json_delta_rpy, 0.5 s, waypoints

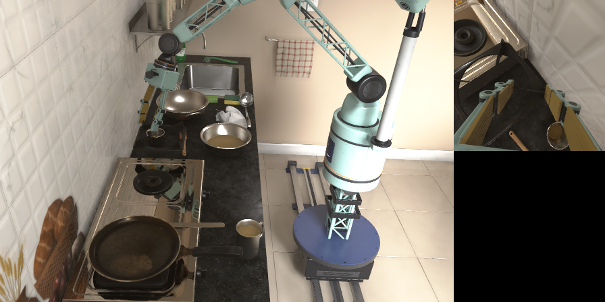R 991 232 220, 27 29 -92, 73 -69 0, 78. Base. Camera 662 1779 1083, -1 -84 -54, -100 -2 4

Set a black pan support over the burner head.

{"arm": {"position": {"x": -5.8, "y": 195.5, "z": -17.5}, "rotation": {"roll": 0.4, "pitch": -0.2, "yaw": 0.1}, "grip": 0.38}}
